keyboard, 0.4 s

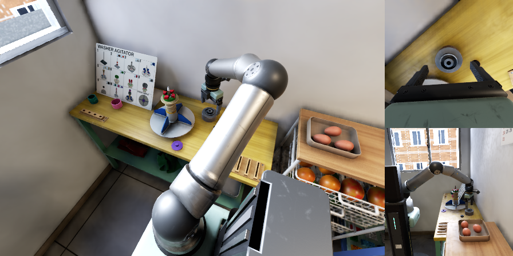R 95 630 663, 0 100 0, 60 0 -80, 105. Camera 712, 0 77 63, 100 0 0

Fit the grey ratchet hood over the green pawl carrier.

> f9
